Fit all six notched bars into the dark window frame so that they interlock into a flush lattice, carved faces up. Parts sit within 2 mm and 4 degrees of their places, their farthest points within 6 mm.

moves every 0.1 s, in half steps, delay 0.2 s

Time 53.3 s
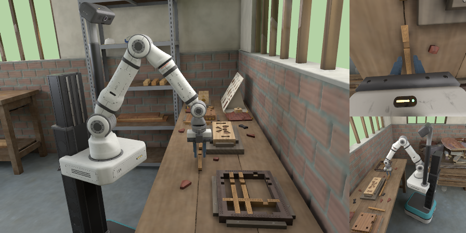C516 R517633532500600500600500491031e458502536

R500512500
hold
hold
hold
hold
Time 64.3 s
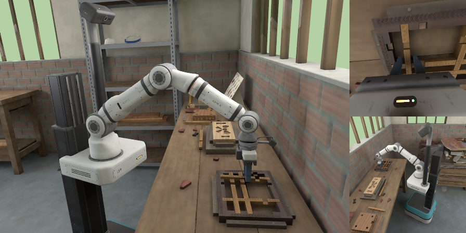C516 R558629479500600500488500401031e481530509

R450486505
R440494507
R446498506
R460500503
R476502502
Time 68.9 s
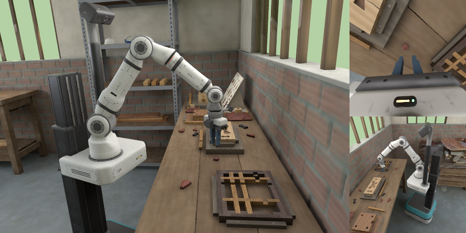C516 R535615534500600500558500419023e460503538

R482502603500462500500
R482500603500462500500
R482498603500462500500
R482500603500462502500
R482500603502462502500
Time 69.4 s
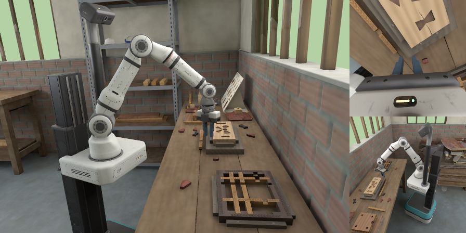C516 R530615560500600499583499444023e457502549

R484502601502462500500
R484510592502462500500
R484520582500466500500
R489532561500474500500
R493538540500484500500
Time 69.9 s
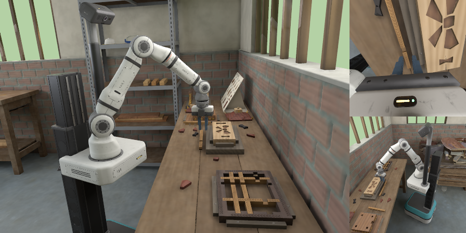C516 R526616586500600500597500475023e456503560

R498540521
R499536508502498500500
R498524500
R498512498
R500504500
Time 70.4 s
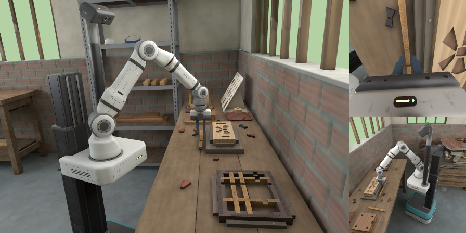C516 R524626596500600500599500488023e460508566

hold
hold
hold
R500506498
R500516498
R500526498
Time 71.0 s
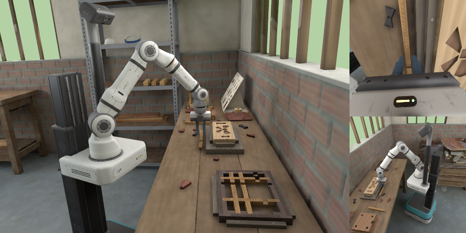C516 R524627596500600500599500488023e461508566

R500530498
R500530498
R500526500
R500518500
R500510500
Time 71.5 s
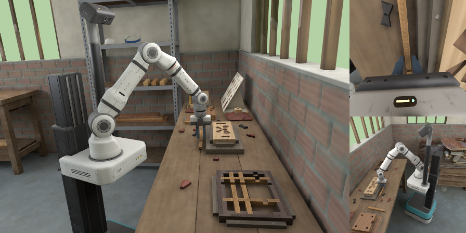C516 R524633595500600500599500488023e463510568

hold
R500502500
R500500500500500500477
hold
R500500500
hold
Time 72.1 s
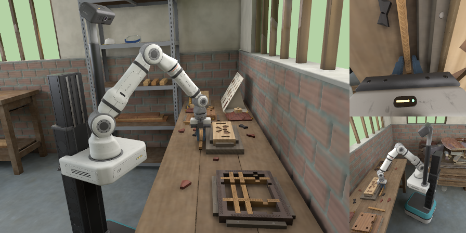C516 R524636595500600500599500488023e465512568

hold
R498502500
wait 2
R500494500
R500484500
R502464498500502500500
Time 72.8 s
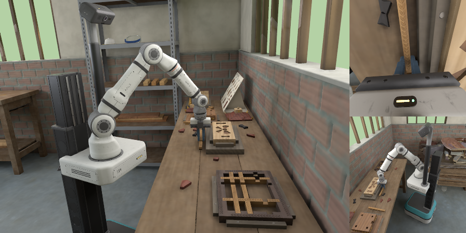C516 R524635596500600500599500488016e465512568

R503444493500508500500
R508432476500522500500
R513430457500538500500
R520434431500552500500
R525442414500558500500
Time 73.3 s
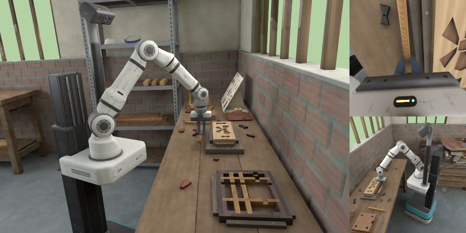C516 R525624592500600500597500477016e460507565

R529462403500560500500
R531480401500560500500
R531494401498560502500
R531498399498560500500
R531502399500560500500
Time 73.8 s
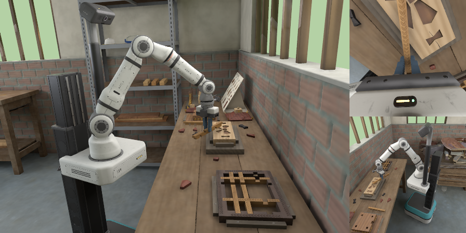C516 R533613567500600500569500428016e458503551

R531500399500560500500
R531500401500560500500
R531500401498560500500
R531500399498560500500
R531498399500560498500
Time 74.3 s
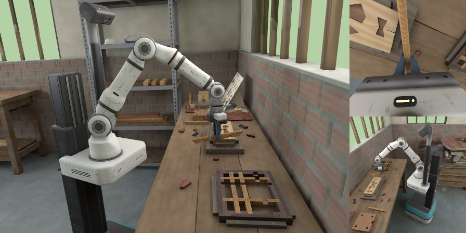C516 R540613544500600501527501404016e462504543

R531500401500560498500
R531500401500560500500
R531500401498560500500
R531500399498560500500
R529498399500560500500
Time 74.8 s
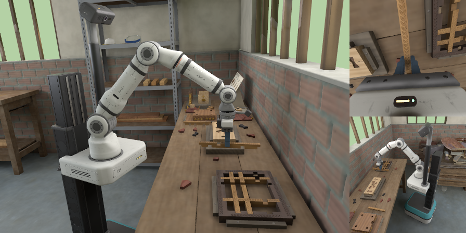C516 R549614515500600500468500405016e468511529

R531500401500560500500
R531500401500560498500
R531500401498560498500
R531498399500560500500
R531500401500560500500
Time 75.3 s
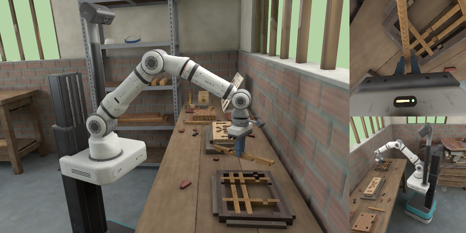C516 R556613489500600500424500435016e475520516

R530504405500560500500
R526508410498560498500
R522520421498560498500
R519532436500558500500
R514540455500548500500
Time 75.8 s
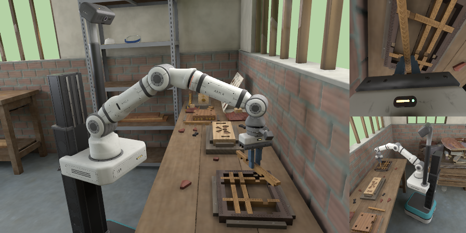C516 R563615467500600500402500479016e480532506

R511540470500536500500
R505534483498520498500
R501530492
R500522498500502500500
R500516502
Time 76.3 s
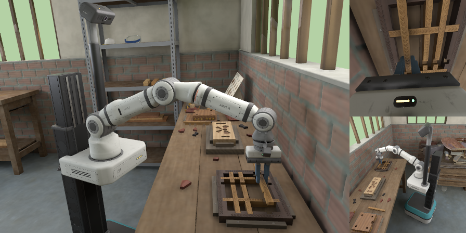C516 R566625457500600500401500512016e485545499

R500508502500500500500
hold
hold
hold
hold
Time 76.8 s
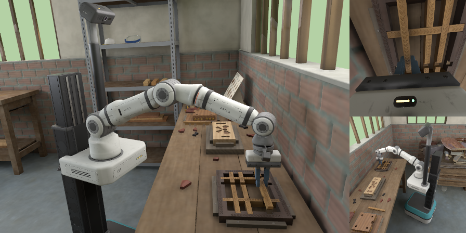C516 R566627458500600500401500512016e485546498

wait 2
R500508500
R500516500
R500522500
R500520500
R498518500
R498520500
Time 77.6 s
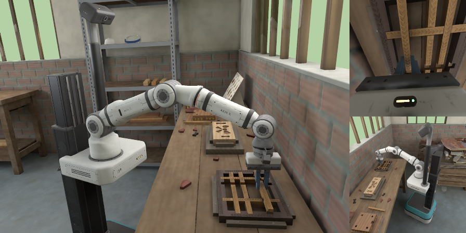C516 R566630458500600499401500512016e486547498

R498518498
R500516498
R502512500
R504512501
R503512504
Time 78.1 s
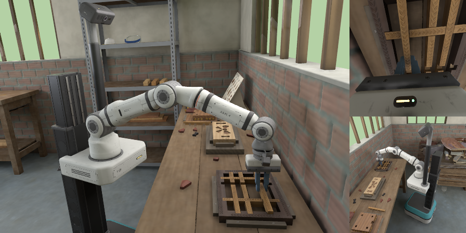C516 R566632457500600500401500512016e486548498

R499512506
R495512505
R494512503
R496514499
R499516496
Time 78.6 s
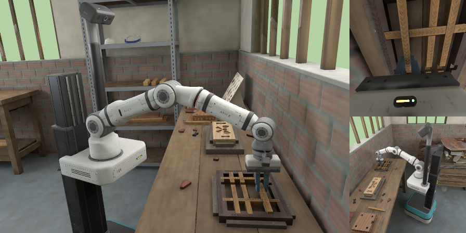C516 R566632458501600500401501512016e486548498

R499522496
R502528498
R500534500501498494500
R500540500500498490500
R498528498501500504500
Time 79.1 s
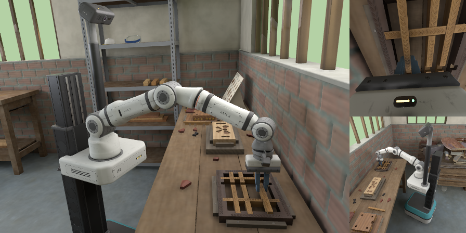C516 R566634458502600500401502512016e486548498

R498524498502500520500
R500524498501500514500
R500524500497500496500
hold
R500524500500500498500
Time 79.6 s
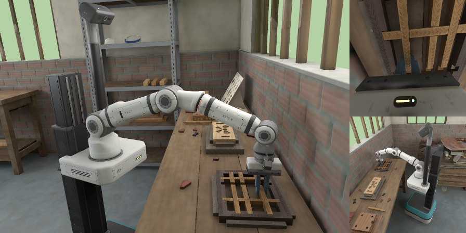C516 R566635458499600500401499512016e487551498

hold
hold
R500512500
R500502500500500500515
R498500500
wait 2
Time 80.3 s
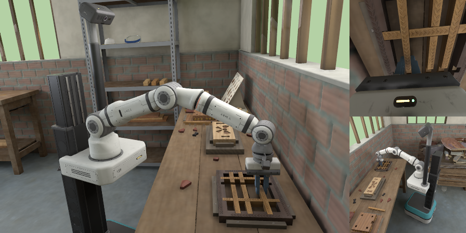C516 R566635458500600500401500512022e486549498

R500496500
R500492500
R500484500
R499466508500498500500
R496446521500494500500
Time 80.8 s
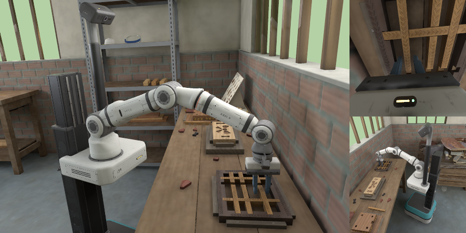C516 R566634458500600500401500512031e486548498

R491432550500486500500
R486430582500478500500
R481442611500474502500
R477456630500474502500
R474476639500474500500
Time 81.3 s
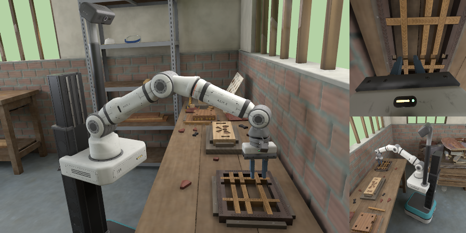C516 R564619470501600500400501500031e481532508

R475488641500474500500
R477496640502474500500
R477500640502472502500
R475500641500472502500
R475500641500474500500
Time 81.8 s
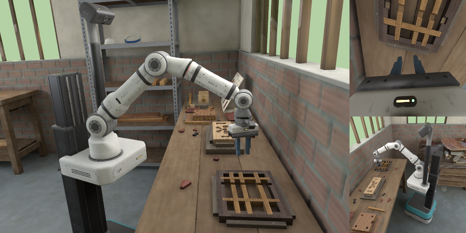C516 R558615506501600500403501477031e475517526

R477498640502474500500
R476498638502474500500
R476500638500474500500
R475500641500474500500
R475500641502474502500
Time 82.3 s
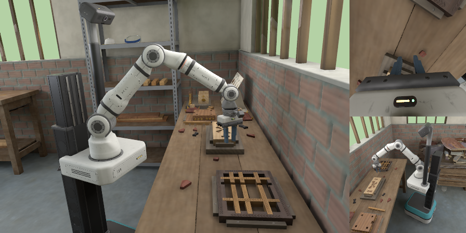C516 R552615542500600500411500454031e470511543

R477498640502474502500
R476500638500472500500
R477500640500472500500
R475500641502474500500
R477500640502474500500
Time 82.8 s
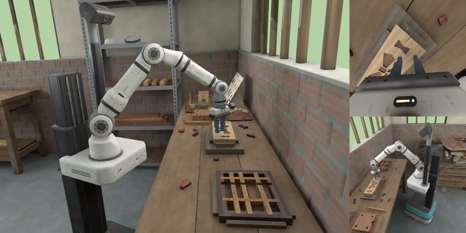C516 R546615575500600499423500436031e468511556

R474500639500474500500
R475500641500474500500
R477500640502474500500
R476500638502474502500
R476500638502474502500
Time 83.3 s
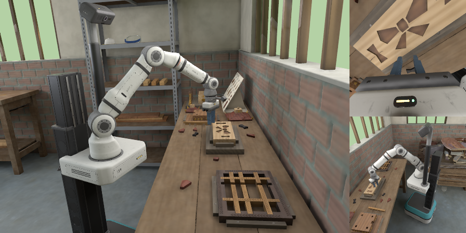C516 R539615615500600499442500418031e466517577

R477500640500472500500
R475502641500472500500
R476504638502474500500
R478510628502476500500
R479520611502476500500
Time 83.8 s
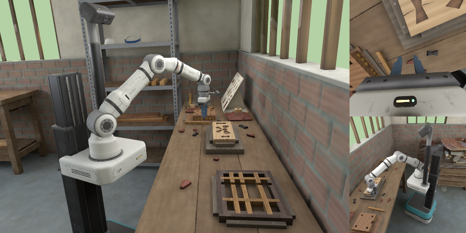C516 R533615651500600499464499407031e466531596

R485534584500480500500
R490542557500488500500
R495542531502494500500
R498536513
R500524502
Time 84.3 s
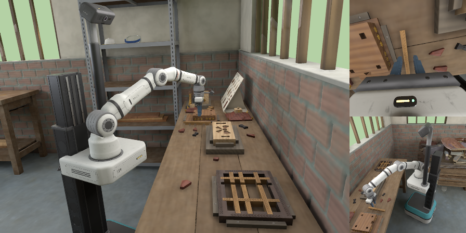C516 R530621673500600499479499402031e467546607

R500514500
hold
hold
hold
R500500500
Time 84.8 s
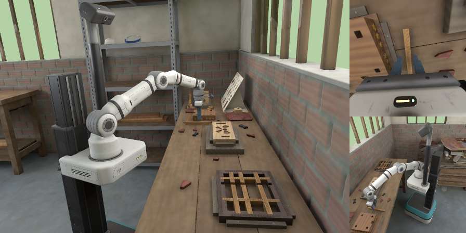C516 R529627675500600500480500402031e467549608

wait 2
R498506498
R497514496
R498524498
R498532498
R498532498
R498526500500500500470
